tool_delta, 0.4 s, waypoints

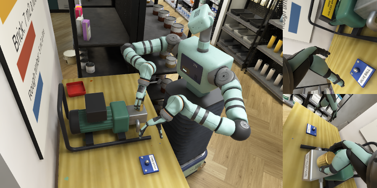R 52 788 865, 0 100 1, -41 1 -91, 49, tips 13 8 104, 20 70 105, 6 70 105. L 105 780 639, -4 92 -38, 99 8 9, 81, tips 13 10 103, 20 -89 104, 6 -90 105. Base. Camera 963, 5 63 77, 100 -7 0

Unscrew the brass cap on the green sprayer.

R501501500499501588498t500502500i500499500m500499500 L500500500500500500500t500500500i500500500m500500500 B500500500
